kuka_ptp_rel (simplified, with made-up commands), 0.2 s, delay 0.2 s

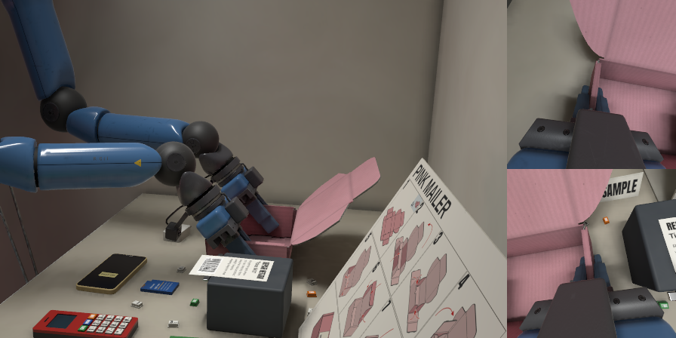R joints -18 9 81 -18 -52 27, 613 -101 828, 65 -5 -76, -6 -100 1, 13. L joints -14 10 80 -10 -49 14, 629 109 832, 66 -3 -75, -6 -100 -1, 13. Torso joints 725. Base. Camera 662 -1057 1233, -6 97 -24, 100 7 3

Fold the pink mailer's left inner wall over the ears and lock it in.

R: PTP_REL {A1 0.03, A2 0.01, A3 0.03, A4 0.05, A5 -0.04, A6 -0.06}
R: GRIP(9.1)
L: PTP_REL {A1 -0.04, A2 0.16, A3 -0.58, A4 -0.13, A5 0.39, A6 0.18}
L: GRIP(9.2)
